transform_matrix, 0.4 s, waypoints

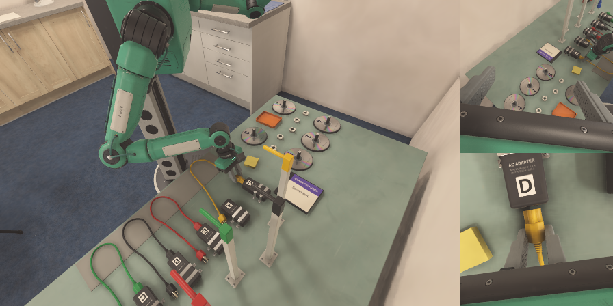R 326 -441 18, 24 -20 -95, -63 -77 0, 23. L 624 -18 538, 3 -83 -56, -98 8 -18, 110. Camera 350 -961 741, -6 67 -74, 100 1 -7
right matrix: 0.734 -0.634 0.245 0.326 -0.602 -0.774 -0.197 -0.441 0.314 -0.003 -0.949 0.018; gripper: 0.023
left matrix: -0.196 -0.980 0.033 0.624 -0.555 0.083 -0.828 -0.018 0.808 -0.180 -0.560 0.538; gripper: 0.110

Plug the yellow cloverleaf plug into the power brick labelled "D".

right matrix: 0.733 -0.634 0.245 0.333 -0.603 -0.773 -0.197 -0.446 0.314 -0.004 -0.949 0.018; gripper: 0.000
left matrix: -0.196 -0.980 0.034 0.624 -0.555 0.083 -0.828 -0.018 0.809 -0.181 -0.560 0.538
